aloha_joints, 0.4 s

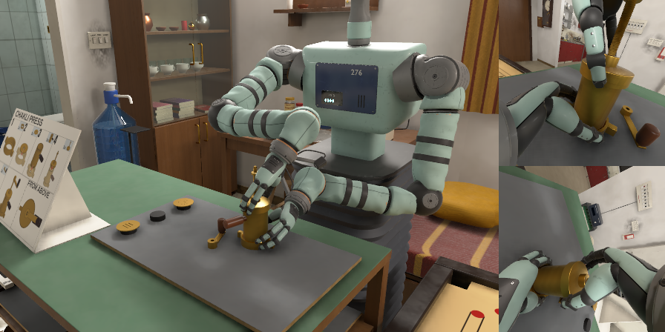R joints 71 16 -66 93 75 -136 114, 489 2 113, 5 -41 -91, 99 11 1, 63, tips 12 1 105, 21 77 105, 5 77 106. L joints 17 8 -46 101 -19 -77 153, 485 4 29, 66 -55 -51, -64 -77 -1, 60, tips 13 0 106, 20 -71 106, 6 -76 106. Torso joints 284. Base. Camera 1152 536 494, -73 -61 -32, -64 77 -1
[0.304, 0.136, -0.806, 1.764, -0.340, -1.347, 2.672, 0.74, 0.013, 0.000, 0.106, 0.020, -0.071, 0.106, 0.006, -0.076, 0.106, 1.245, 0.283, -1.152, 1.625, 1.314, -2.382, 1.983, 0.78, 0.012, 0.001, 0.105, 0.021, 0.077, 0.105, 0.005, 0.077, 0.106, 0.284, 0.000, 0.000, 0.000]

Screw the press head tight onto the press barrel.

[0.304, 0.135, -0.801, 1.758, -0.329, -1.343, 2.673, 0.56, 0.019, -0.033, 0.104, 0.016, -0.057, 0.105, 0.007, -0.057, 0.103, 1.213, 0.607, -1.197, 1.891, 1.018, -1.461, 0.908, 0.87, 0.012, -0.002, 0.105, 0.021, 0.080, 0.105, 0.005, 0.081, 0.105, 0.285, 0.000, 0.000, 0.000]
